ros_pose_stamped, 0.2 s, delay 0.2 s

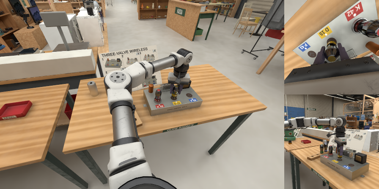R 827 -134 116, 0 0 -100, 1 100 0, 39. Base. Head 6 42. Camera 253 9 591, 74 8 -67, 11 -99 0
pose: {position: {x: 0.8273, y: -0.1342, z: 0.1156}, orientation: {x: 0.007, y: 1.000, z: -0.001, w: 0.000}}
gripper: {position: 0.0391}
base: {forward: 0.0000, left: 0.0000, turn_left: 0.000}
head: {pan: 0.105, tilt: 0.732}

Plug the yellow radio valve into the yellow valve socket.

pose: {position: {x: 0.8274, y: -0.1343, z: 0.1043}, orientation: {x: 0.007, y: 1.000, z: -0.001, w: 0.000}}
gripper: {position: 0.0291}
base: {forward: 0.0000, left: -0.0001, turn_left: 0.000}
